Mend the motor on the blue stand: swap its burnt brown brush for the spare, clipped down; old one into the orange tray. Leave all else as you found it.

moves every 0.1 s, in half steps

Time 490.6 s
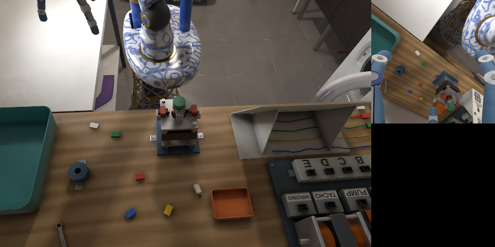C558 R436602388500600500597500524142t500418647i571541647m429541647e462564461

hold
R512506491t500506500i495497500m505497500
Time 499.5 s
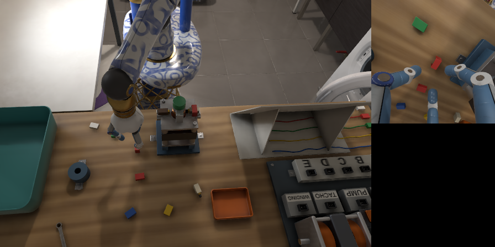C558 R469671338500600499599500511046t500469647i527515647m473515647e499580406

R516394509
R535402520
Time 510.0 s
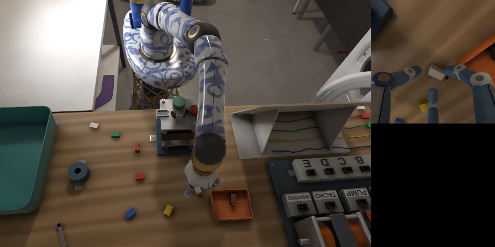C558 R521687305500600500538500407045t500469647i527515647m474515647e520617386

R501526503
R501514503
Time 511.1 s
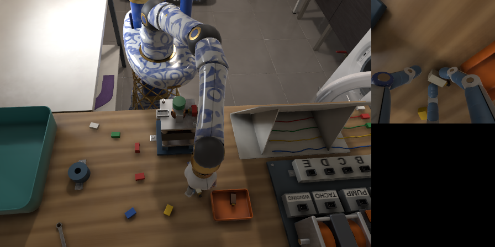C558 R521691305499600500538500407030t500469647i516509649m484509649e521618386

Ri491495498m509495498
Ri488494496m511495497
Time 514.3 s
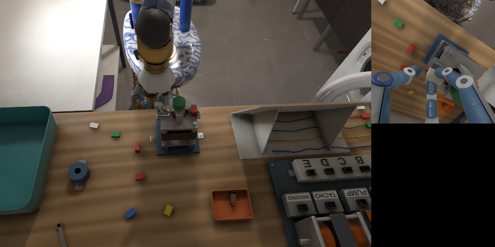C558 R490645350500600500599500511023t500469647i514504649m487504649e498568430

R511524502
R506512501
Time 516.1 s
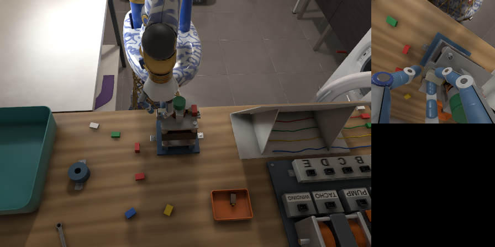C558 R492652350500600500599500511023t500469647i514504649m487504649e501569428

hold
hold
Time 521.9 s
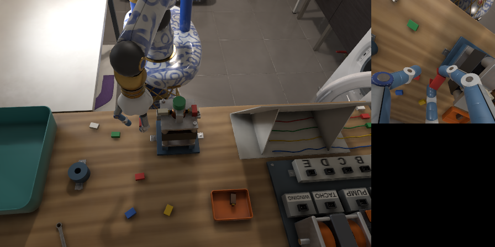C558 R477656343500600499599500511033t500469647i520508649m480508650e500572419

R554424534
R548438530
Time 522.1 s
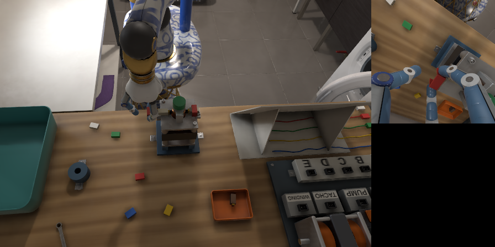C558 R483647347500600499599500511033t500469647i520508649m480508650e499569426

R535468520
R524498511
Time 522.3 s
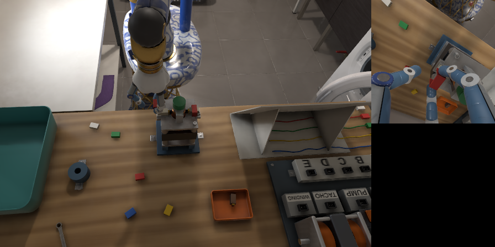C558 R487643350500600499599500511033t500469647i520508649m480508650e498568429

R518516506
R514518504
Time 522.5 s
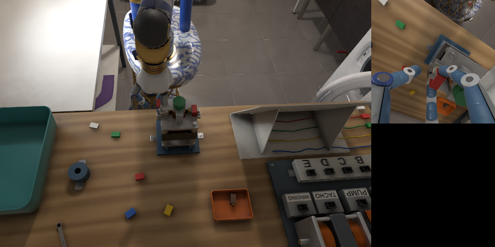C558 R488645350500600500599500511033t500469647i520508649m480508650e498568430

R508512502
hold
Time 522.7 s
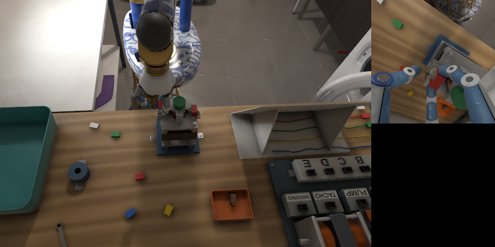C558 R490646350500600500599500511033t500469647i520508649m480508650e498568430

hold
hold
R501502498
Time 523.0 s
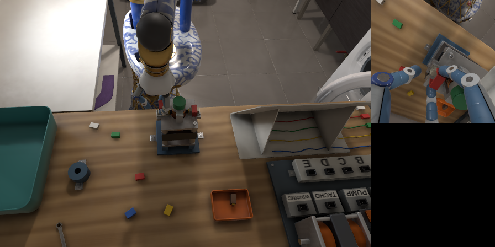C558 R490646350500600500599500511033t500469647i520508649m480508650e498568430

R504506498
R505508499
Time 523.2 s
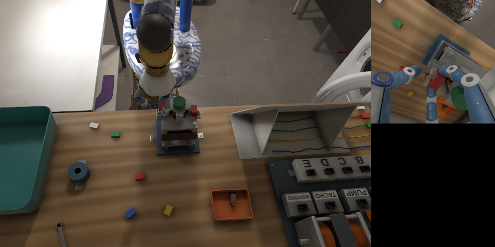C558 R490647350500600500599500511033t500469647i520508649m480508650e499568429

R503510499e510502499
R503510499e510502499
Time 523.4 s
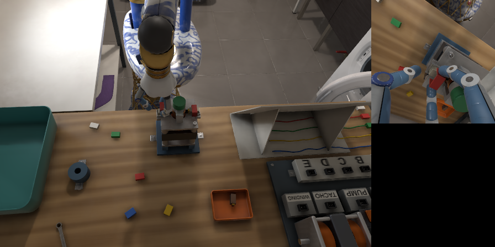C558 R490648350500600500599500511033t500469647i520508649m480508650e500568429

R503510499e504502500
R500510500e503502499
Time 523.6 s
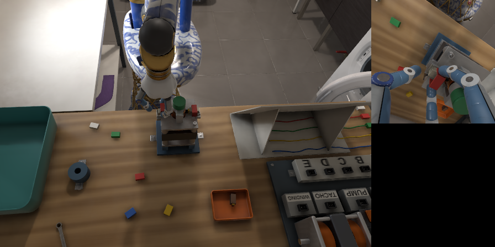C558 R491649350500600500599500511033t500469647i520508649m480508650e500568429

R499512502
R500512500
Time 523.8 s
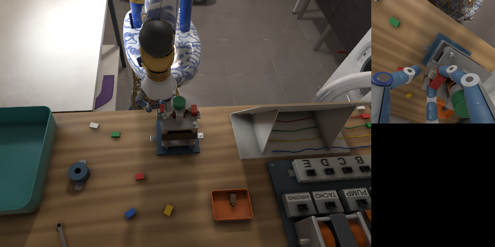C558 R491651350500600500599500511033t500469647i520508649m480508650e501569428

R500510500
R500510500
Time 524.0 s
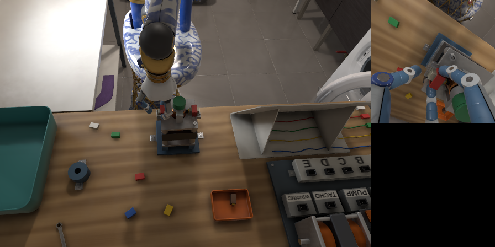C558 R491652350500600500599500511033t500469647i520508649m480508650e501569428

R500510500
R500510500
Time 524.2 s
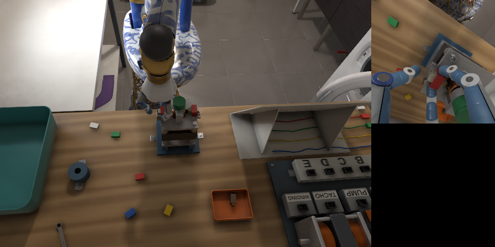C558 R491653350500600500599500511033t500469647i520508649m480508650e501569428

hold
R500500500
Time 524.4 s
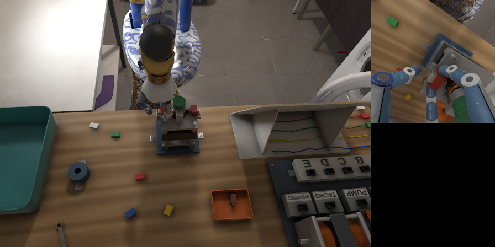C558 R491653350500600500599500511033t500469647i520507649m480508650e501569428

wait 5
Ri492499498m508499498
Ri497500499m502500499
Rt500499500i501500500m499500500
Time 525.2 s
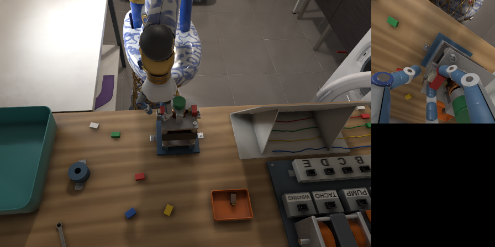C558 R491653350500600500599500511034t500469647i521507650m480507650e501569428

Rt500498500i501501500m499501500
Rt500497500i501501500m499501500
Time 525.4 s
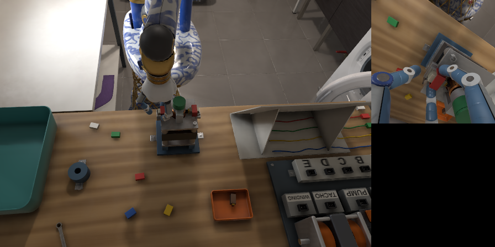C558 R491653350500600500599500511036t500468647i522508650m479508650e501569428

Rt500497500i502502500m498502500
Rt500494500i505505499m495504499
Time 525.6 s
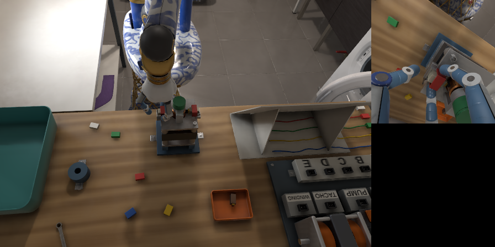C558 R491653350500600500599500511038t500466647i523508650m478508650e501569428

R498496499i508508498m493507498
R498480499t500498500i505506498m494507498
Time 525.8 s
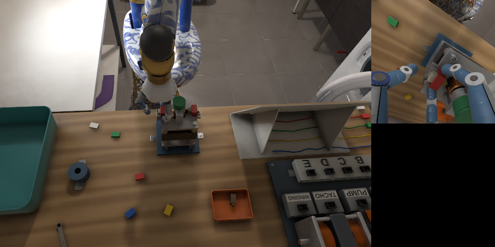C558 R491653350500600500599500511046t500462647i526512649m475511649e501569428

R499466497t500502500i502504498m497504498
R498470480t500504500i499501499
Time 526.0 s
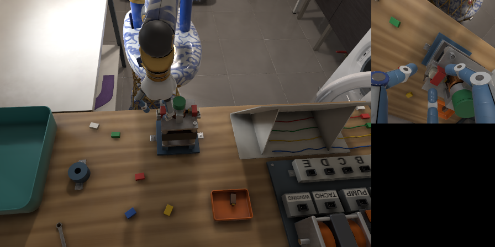C558 R491649350500600500599500511052t500462647i528515647m472515648e500568428

R495486465t500505500m501500499
R496502467t500505500
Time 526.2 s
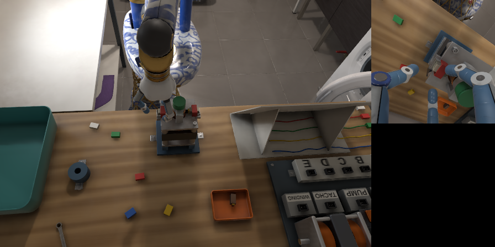C558 R490647346500600500599500511049t500465647i528516647m472515647e501570425

R497512482
R497514494
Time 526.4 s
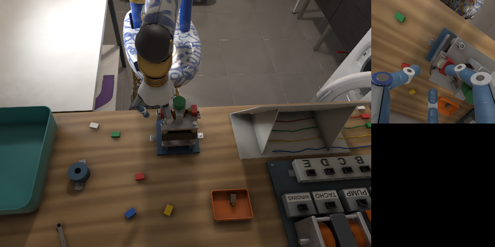C558 R490648344500600500599500511047t500468647i527515647m473515647e502571422

R499512497
R500514500
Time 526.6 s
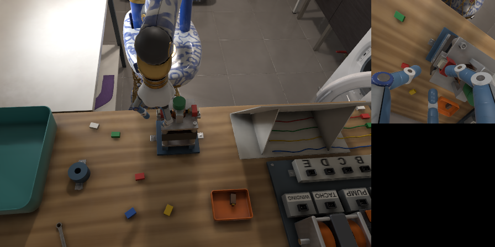C558 R489649344500600500599500511046t500469647i527515646m473515647e503572422

R498516499
R499514497
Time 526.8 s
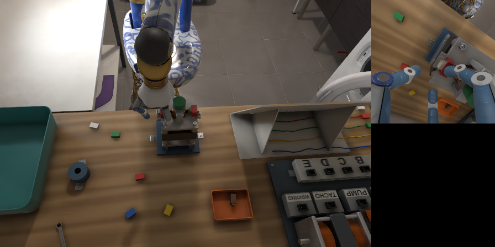C558 R489650344501600501599499511045t500469647i526515645m473515647e502572422

R499514497
hold
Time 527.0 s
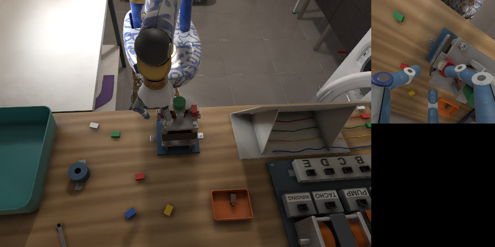C558 R490650344501600501599499511046t500469647i526515645m473515647e503572421

Ri502501503
hold
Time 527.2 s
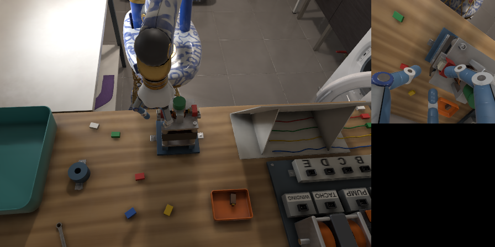C558 R490650344501600501599499511045t500469647i526515644m473515647e503572421

R499500497t500495500i508504504m496503500
R499474497t500489500i515508504m491506500
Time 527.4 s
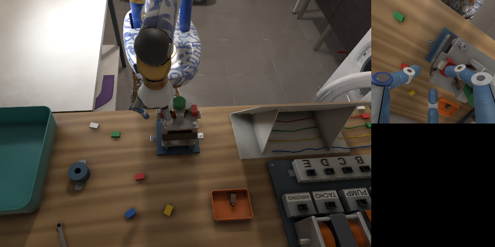C558 R489649344500600501599499511051t500466647i529517647m471516647e502572421

R498448503t500485500i522512502m486508500
R494432518t500488500i512507499e486484529
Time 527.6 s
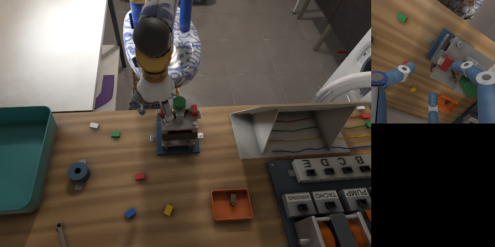C558 R489642344500600500599500511073t500457647i541524648m463521647e501571423

R488434532i504503498e479478541
R479442553i498499499e460472558
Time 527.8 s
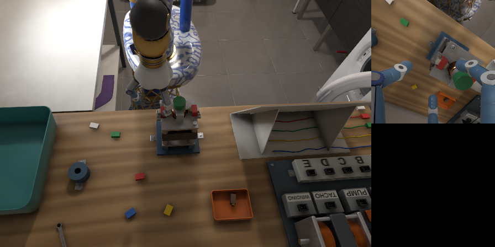C558 R487635349500600499599500511080t500453647i543525647m459523647e499568428

R472446565
R473452567i499499500m499501500
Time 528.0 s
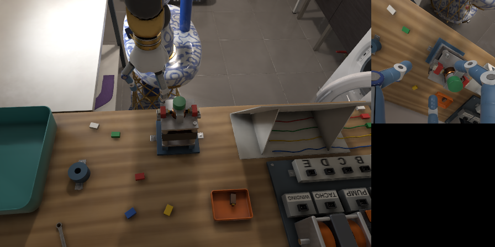C558 R484629356500600499599500511080t500452647i542524647m459523647e492565436

R478462559
R480472546
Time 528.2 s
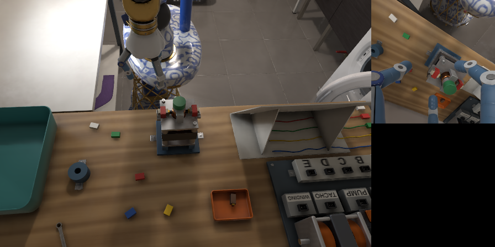C558 R482625362500600499599500511080t500452647i542524647m458524647e484563443

R487482531
R494492515
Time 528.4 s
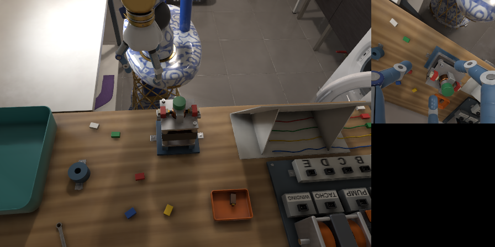C558 R481624365500600499599500511080t500452647i542524647m458524647e479562446

hold
hold
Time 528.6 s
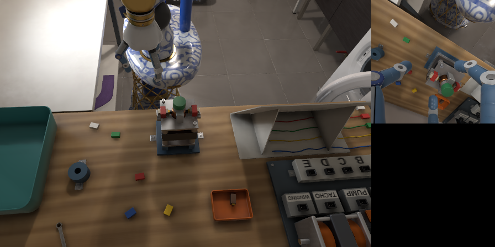C558 R481624365500600500599500511080t500452647i542524647m458524647e479562446

hold
hold
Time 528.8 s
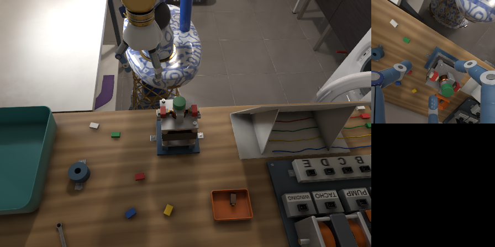C558 R481624365500600500599500511080t500452647i542524647m458524647e479562446

hold
hold
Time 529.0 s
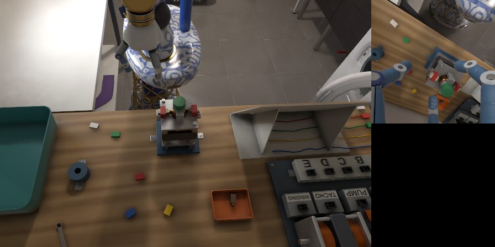C558 R481624365500600500599500511080t500452647i542524647m458524647e479562446

hold
hold
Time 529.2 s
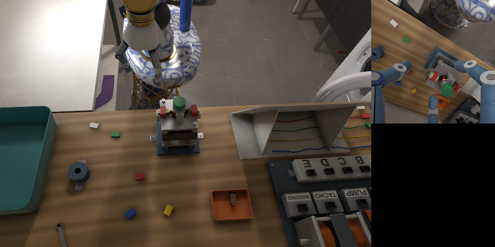C558 R481624365500600500599500511080t500452647i542524647m458524647e479562446

hold
hold
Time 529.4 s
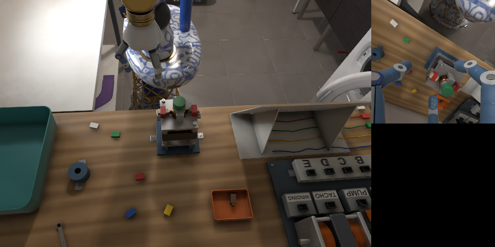C558 R481624365500600500599500511080t500452647i542524647m458524647e479562446

done
